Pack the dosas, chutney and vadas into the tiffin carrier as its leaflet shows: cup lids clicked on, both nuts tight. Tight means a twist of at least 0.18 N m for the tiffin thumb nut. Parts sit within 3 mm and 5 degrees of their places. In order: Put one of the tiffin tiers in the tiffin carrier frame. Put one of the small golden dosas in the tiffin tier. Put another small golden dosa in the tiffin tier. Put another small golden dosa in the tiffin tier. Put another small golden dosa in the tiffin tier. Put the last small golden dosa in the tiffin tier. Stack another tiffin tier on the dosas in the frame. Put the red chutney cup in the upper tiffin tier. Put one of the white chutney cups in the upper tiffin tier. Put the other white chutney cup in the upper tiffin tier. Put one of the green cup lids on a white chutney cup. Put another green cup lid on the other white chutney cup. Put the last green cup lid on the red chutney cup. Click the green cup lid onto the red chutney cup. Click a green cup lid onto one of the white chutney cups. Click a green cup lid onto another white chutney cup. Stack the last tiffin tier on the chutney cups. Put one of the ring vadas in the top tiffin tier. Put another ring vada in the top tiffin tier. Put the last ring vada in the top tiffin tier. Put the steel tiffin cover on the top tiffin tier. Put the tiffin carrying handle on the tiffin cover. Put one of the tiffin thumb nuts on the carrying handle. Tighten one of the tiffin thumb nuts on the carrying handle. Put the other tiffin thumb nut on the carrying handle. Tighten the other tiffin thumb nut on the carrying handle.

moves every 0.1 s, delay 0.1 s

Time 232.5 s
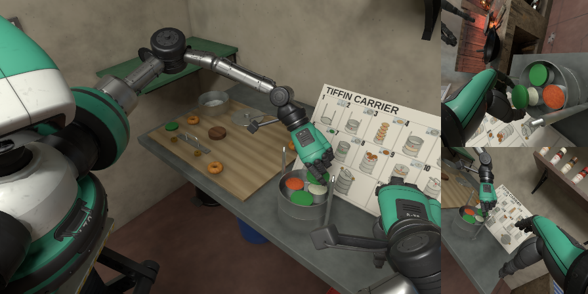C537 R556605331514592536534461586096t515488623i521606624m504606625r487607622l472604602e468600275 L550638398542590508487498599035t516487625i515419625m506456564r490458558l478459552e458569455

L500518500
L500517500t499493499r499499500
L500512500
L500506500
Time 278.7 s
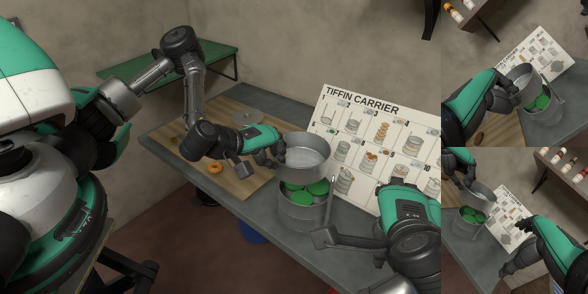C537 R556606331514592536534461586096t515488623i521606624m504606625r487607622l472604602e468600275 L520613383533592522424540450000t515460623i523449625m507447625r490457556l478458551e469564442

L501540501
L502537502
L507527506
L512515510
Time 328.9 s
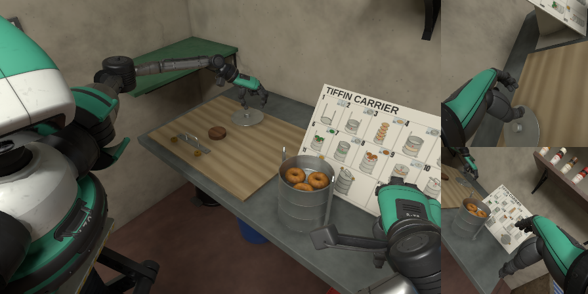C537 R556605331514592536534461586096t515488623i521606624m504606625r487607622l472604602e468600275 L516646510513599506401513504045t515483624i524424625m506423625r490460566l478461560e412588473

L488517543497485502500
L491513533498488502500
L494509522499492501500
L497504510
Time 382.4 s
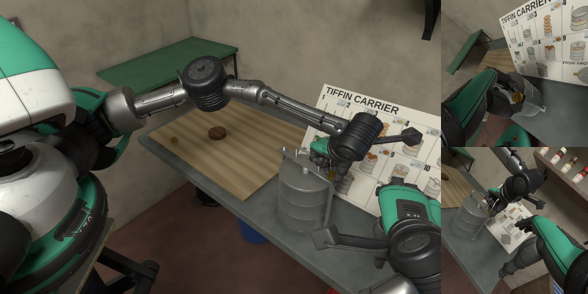C537 R556605331514592536534461586096t515488623i521606624m504606625r487607622l472604602e468600276 L553624382500600504502504400020t515471624i524435625m506436625r490460565l479461559e485572405

L500499501500518500500t502479493i499510497r500500497l501499497
L500499502500540500500t502483494i499509497m500507497r500500497e491484541
L499499502499555500500t502482494m500508497r500500497l501499498
L499500502499558501500t503479493i498510497m500509496r500500497l500500498
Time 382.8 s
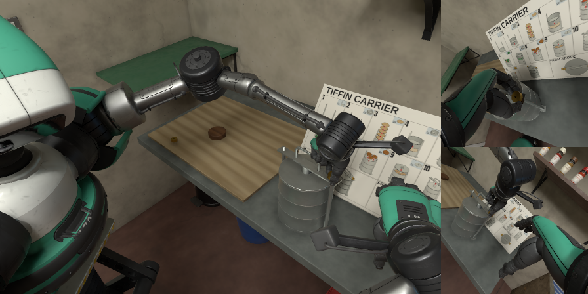C537 R556605331514592536534461586096t515488623i521606624m504606625r487607622l472604602e468600276 L553624382501600504467504406019t514470624i524436625m506437625r490460561l479460555e484569413

L500500502500559501500t503477492i498511497m500510496l500500498e477496556
L500500501500559500500t502476491i498512496r500499497l500500498
L500500501500559500500m500509496l500499498
L500500500499559500500t501477491e475513543
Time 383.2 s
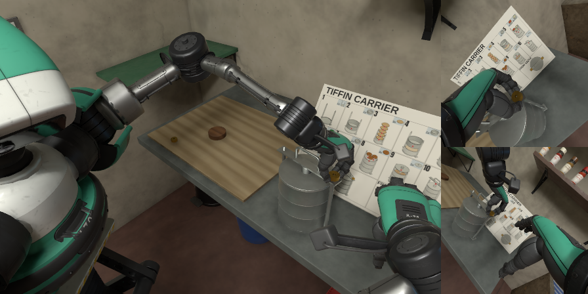C537 R556606331514592536534461586096t515488623i521606624m504606625r487607622l472604602e468600276 L553624382503600502408504460018t516469624i523435625m506438624r490460558l479460553e475567435

L500500500499555500500r500499499l500499499
L500500500499551500500
L500500499499541500500t500487496i499507498m500506498
L500499499499523499500t500498500i500502500m500502500
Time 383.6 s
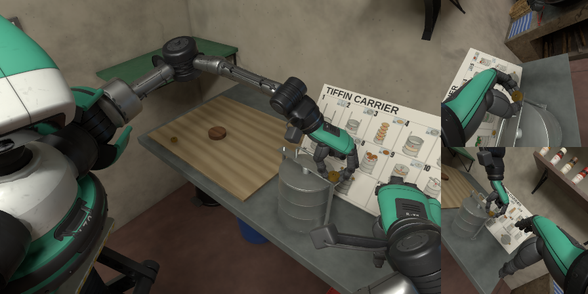C537 R556605331514592536534461586096t515488623i521606624m504606625r487607622l472604602e468600276 L553624383503600500406503533018t515469623i523435625m506437624r490458557l478459551e467572448

L500499499499501500500t500501500i500499500m500499500r500501500e499499500
L499500499500478500500t501501500
L498500499500462500500t501501500i500498500m500498500e508494490
L499500499500451499500t501502500i500498500
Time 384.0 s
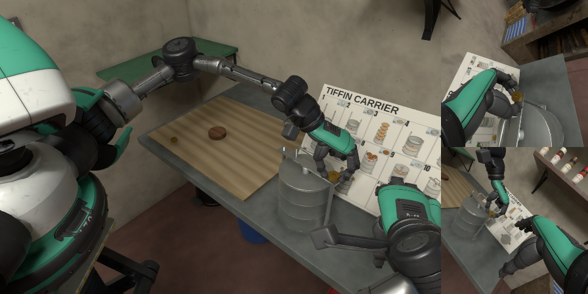C537 R556606331514592536534461586096t515488623i521606624m504606625r487607622l472604602e468600276 L553624382503600500404503526023t515472624i524434625m506435625r490459557l478458551e466573449

L500499500500444499500i500498500m500499499
L500500500501441499500t500501500e525489459
L500499499501441499500i500501500
L500499498501441500500t500501500i500501500m500499501r500500503l501502502e525492444
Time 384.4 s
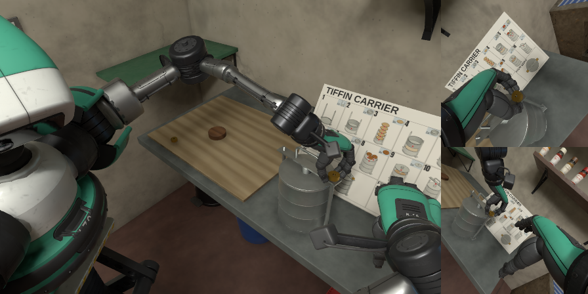C537 R556606331514592536534461586096t515488623i521606624m504606625r487607622l472604602e468600276 L553624383503600501413503452026t515473624i524431625m506433624r490459557l478458551e474570439

L501498498501441500500t500499500r500500509l501502508
L500498499501441499500t500496500i500504500m500503501e519503440
L499500499501442500500m500504500e514506438
L500499499501459500500t500501500i500504500m500505500l500500502
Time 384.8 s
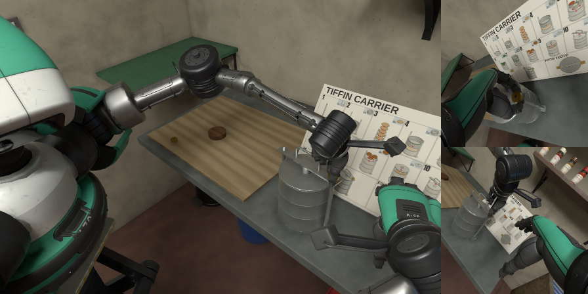C537 R556605331514592536534461586096t515488623i521606624m504606625r487607622l472604602e468600276 L553624382501600503476503403023t515472624i524434625m506434625r490460565l479461559e483569417

L500499499t501496499i500501500m500501499
L499499500500496500500t503481494i499508497m500508496r500500498l500500498
Lt504468488i498514495m499514493r500500497
L499499500500501500500t504467486i498516494m499515493l501500497
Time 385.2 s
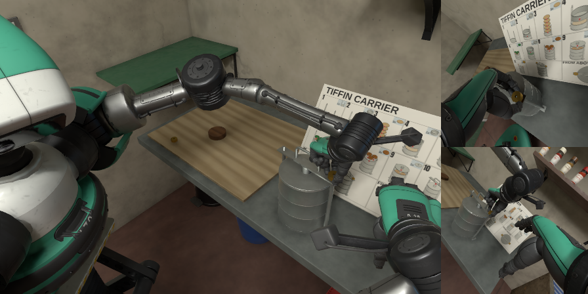C537 R556606331514592536534461586096t515488623i521606624m504606625r487607622l472604602e468600276 L553624382500600503502503400020t515470624i524436625m506437624r490459565l479461558e485570405

L500499501501518500500i497516494r500500497l501500497
Re500500500 L500498502500540500500t505470488m500512495r500500497e490483540
L500498502500555500500t505473489i497516495m501511496l500500498
L500499502499558500500t504475490i498515495m501510496r500500497l500500498
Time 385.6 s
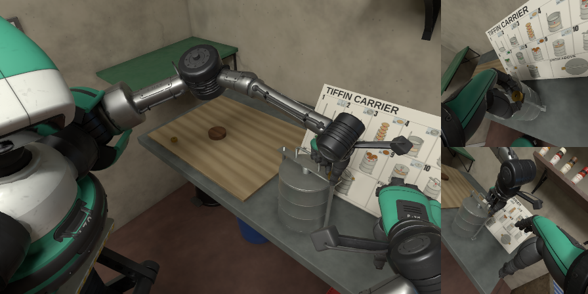C537 R556605331514592536534461586096t515488623i521606624m504606625r487607622l472604602e468600276 L553624382501600504467504406017t514469624i524435625m505439624r491460561l479461555e484568412

L500499501500559500500t503477492i498512497m501508497l500500498e477496557
L501499501500559500500t502480493i498510497m500506497r499499497l500499498
L500500500500559501500t502483494i498509497m500505498l500499498e475507548
L500500500499559501500t502485495m500505498
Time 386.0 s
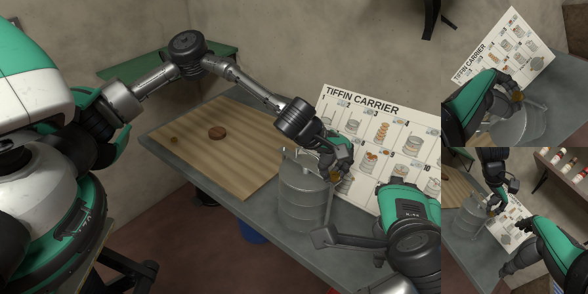C537 R556605331514592536533461586096t515488623i521606624m504606625r487607622l472604602e468600276 L553624383503600502408504460018t515469624i524435625m506438624r490459558l479460553e475566434

L501499500499556500500t502486496r500499499l500499499
L500499499499551500500t502483495i498512497m500507498e485514523
L500499498499540499500t501489497i499507498m500504498
L500499498499523499500t500498500i500501500m500501500l500501500
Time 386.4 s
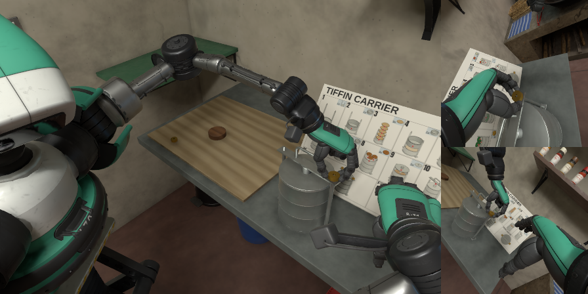C537 R556606331514592536534461586096t515488623i521606624m504606625r487607622l472604602e468600276 L553624383503600500406503534018t515469624i524435625m506438625r490458557l478459551e467571448

L499499499499501500500t500500499i500499500m500499500r500501500
L499500499500478500500t500501499i500498500m500498500
L498500499500461500500i500497500m500497500e508493489
L499499499501450500500t501502500i500497500m500497500
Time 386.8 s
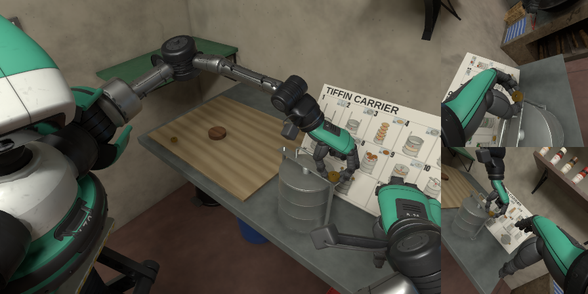C537 R556605331514592536534461586096t515488623i521606624m504606625r487607622l472604602e468600276 L553624383503600499404503527023t515472624i524433625m506436625r490459557l478460551e466572449

L500499499501444500500
L501499499501441499500
L500499499501440498500i500501500e526491451
L500499500501440499500t500501500m500499500r500501502l501500502e524491445
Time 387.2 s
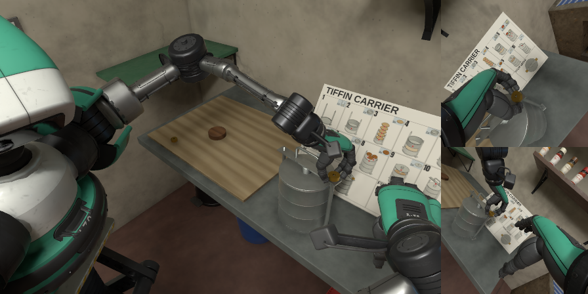C537 R556605331514592536534461586096t515488623i521606624m504606625r487607622l472604602e468600276 L553624382502600501412502452027t515473624i524430625m506433625r490459557l478460551e474568438

L500498500502440499500t500500501i500502500m501501501r500501509l501501508
L501498500502440499500t500497501i500505500m501504501e520505438
L500499499502442499500i500505500
L500498499501459499500t500495500i500505500m500504500
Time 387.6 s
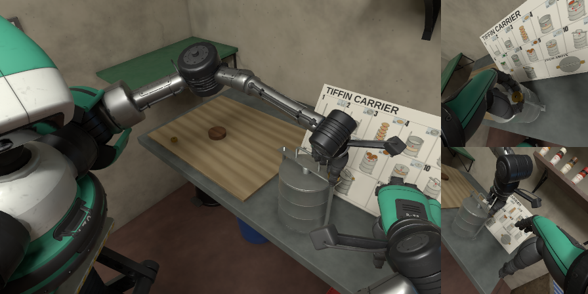C537 R556606331514592536534461586096t515488623i521606624m504606625r487607622l472604602e468599276 L553624382501600503476503403023t515473625i524434625m507435626r490460565l479461559e483568416

L499498500501481500500t501494498i499502499m500503498
Lt502486496i499505498m499508496r500499498l500500498
Lt502482494i499507497m499510495r500500497
L499499500501502500500t501486496i499506498m499507497r500500497l501500497
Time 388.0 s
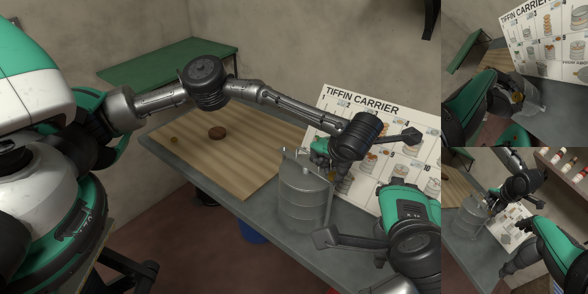C537 R556606331514592536534461586096t515488623i521606624m504606625r487607622l472604602e468600276 L553624382500600503502503400020t515471624i524436625m506437625r490460565l479461558e485571405

L500499501501519500500t501481494i498508498m500508497r500500497
L500498501500540500500r500500497l501499498e491485541
L499499502499554500500t501483495r500500497l500500498
L499499502500558500500t502481493i499509497m500509496r500500497l500500498e480487556
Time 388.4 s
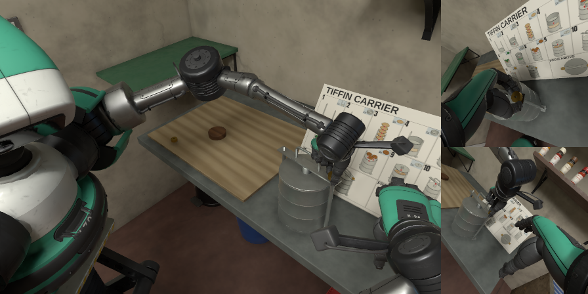C537 R556605331514592536534461586096t515488623i521606624m504606625r487607622l472604602e468600276 L553624382501600504466504406019t515470624i523436625m506437625r490460561l479460555e484569413

L499499502500558500500t502479493l500500498
L499499501500558501500t501479493r500499498l500499498
L500499501499558501500t500480493r500499498l500499498e474509550
L500499501499558500500t500481493i498510497
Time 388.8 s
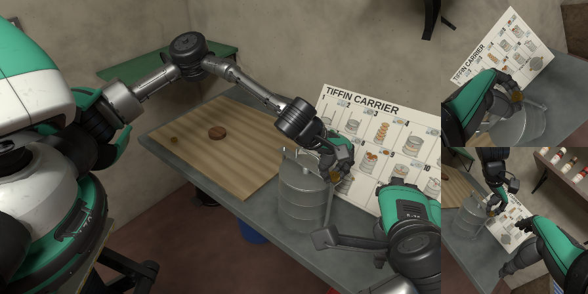C537 R556606331514592536534461586096t515488623i521606624m504606625r487607622l472604602e468600275 L553624382503600502408503461018t516469624i524435625m506437625r490460558l479460553e475566435

L500499501499555500500
L500499500499550500500r499499499l500499499e485515523
L501499500499540500500t500489497i499506498m500506498
L501499500499523499500t500498500i500501500m500501500r500500501l500500501
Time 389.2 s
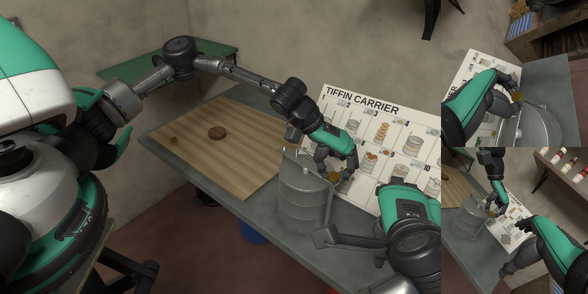C537 R556606331514592536534461586096t515488623i521606624m504606625r487607622l472604602e468600275 L553624382503600500406503534019t515469624i524435625m506437625r490459557l478459551e467572448

L500499500499501500500t501501500i500499500m500499500r501501501l500501501
L499499500500477500500t500501500i500498500m500498500
L499500500500461500500t500501500i500498500m500498500
L499499499500451499500t500502500i500498500m500498500
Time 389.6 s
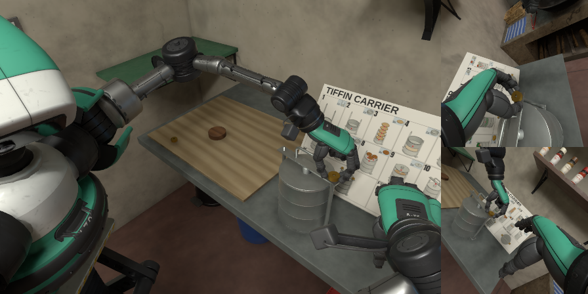C537 R556605331514592536534461586096t515488623i521606624m504606625r487607622l472604602e468600275 L553624382503600500404503526023t515471624i524433625m506434625r491459558l478459552e466573449

L500500500500445500500i500498500
L500499499501441499500i500499500
L501499499501440499500t500501500i500501500m500499500r500500501l501500501
L500499498501441500500t500501500i500501500r499500503l501501504e525492444
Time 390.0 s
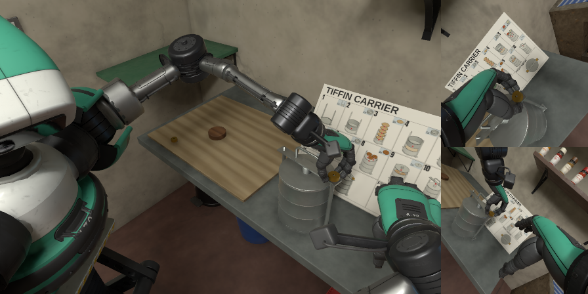C537 R556605331514592536534461586096t515488623i521606624m504606625r487607622l472604602e468600275 L553624382503600501413503452026t515473624i524431625m506433625r491460558l478460552e474569438

L500500499501441500500t500499500m500502500r499500508l501501507
L500499499501441500500t500501500i500505500m500505500l500501506
L499500499501442500500m500505500e517512438
L499500499501459500500i500505500
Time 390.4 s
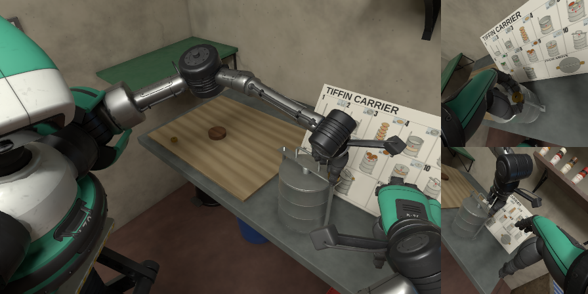C537 R556605331514592536534461586096t515488623i521606624m504606625r487607622l472604602e468600276 L553624382501600503476503403024t515474624i524435625m506435625r490460565l479461559e483569417

L499499499501482500500t501488498i499504499m500505498l500500499
Lt503473492i498511496m500511495r500500497l501500497
Lt504465485i497516493m499516491
L499499500500501500500t503471488i497514494m499514493r500500497l501499497
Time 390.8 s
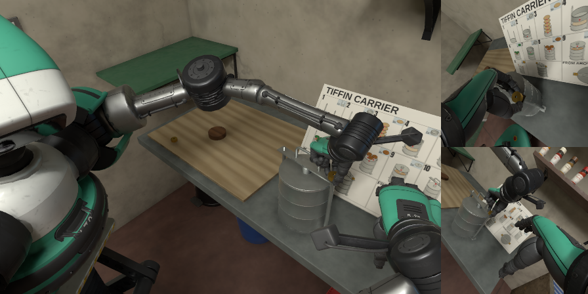C537 R556606331514592536534461586096t515488623i521606624m504606625r487607622l472604602e468600275 L553624382500600504502504400018t516470624i524437625m506438625r490460564l479461558e485571405

L500499500500518500500t502473489i497515495m500513494r500500497l501500498e496490517
L499499501500541500500t502475491i497515496m501513495l500500498
L499499502500555500500t501480493i498513496m501511496r500500497l500500498
L499499502500558501500i498511497l500500498e481490556
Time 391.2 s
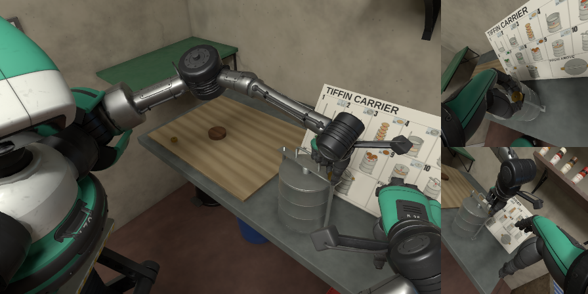C537 R556605331514592536534461586096t515488623i521606624m504606625r487607622l472604602e468600275 L553624382502600503466504406018t516469624i524436625m506438625r490460561l479461555e484568413

L499500501500558501500t500483495i499510497m500509497r500499497l500499498
L499500501500558500500t499486496i499508498m500507498l500499498e476501552
L499500501500559500500t499487497i499507498m500506498r500499498
L499500501500559501500t499489497i499506498r500499498l500499499
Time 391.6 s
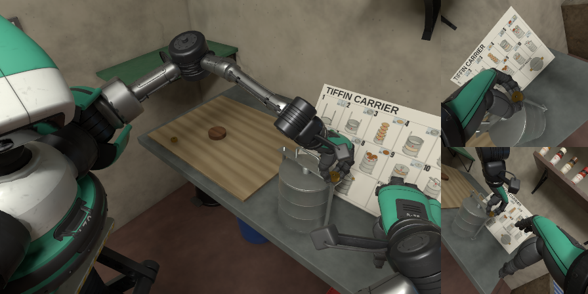C537 R556605331514592536534461586096t515488623i521606624m504606625r487607622l472604602e468600276 L553624382503600502408504460019t516470624i524436626m506437626r490459558l479459552e475566435

L500500501499555501500t499490497m500506497l500499499
L500500500499550500500t498492497r500499499e485513522
L500500500499540499500t499495499i499504499m500504499
L500500500499523500500t500499500i500501500m500501500
